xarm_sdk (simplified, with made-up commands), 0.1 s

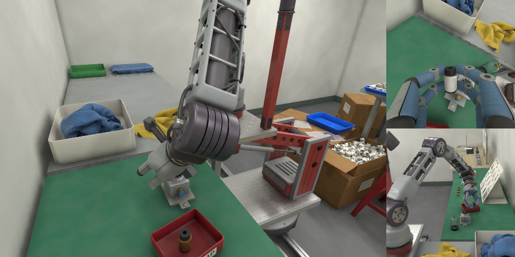R 699 350 106, 14 -70 -70, -87 -42 24, 14, tips 19 -15 145, 18 15 145, -18 15 144, -18 -16 144. Camera 798 779 433, -36 -81 -45, -92 40 1
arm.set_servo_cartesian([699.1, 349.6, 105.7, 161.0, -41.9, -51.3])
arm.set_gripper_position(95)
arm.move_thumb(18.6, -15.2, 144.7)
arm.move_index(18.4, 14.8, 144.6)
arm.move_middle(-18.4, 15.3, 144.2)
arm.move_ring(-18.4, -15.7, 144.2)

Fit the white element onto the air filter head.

arm.set_servo_cartesian([683.2, 345.1, 119.3, 157.0, -57.2, -43.2])
arm.set_gripper_position(0)
arm.move_thumb(18.6, 10.6, 130.9)
arm.move_index(18.4, -21.6, 122.8)
arm.move_middle(-18.4, -20.6, 123.2)
arm.move_ring(-18.4, 19.4, 123.8)
